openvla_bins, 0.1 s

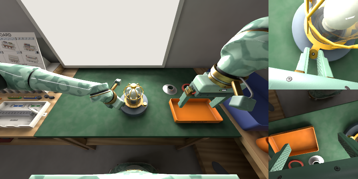R 233 54 331, 0 66 75, -100 0 0, 110. L -75 83 536, 29 35 89, 73 52 -44, 19. Base. Head 0 49. Camera 527, 0 -66 -75

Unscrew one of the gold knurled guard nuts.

128 128 128 128 128 128 255 128 128 128 128 108 105 0 128 128 128 128 128
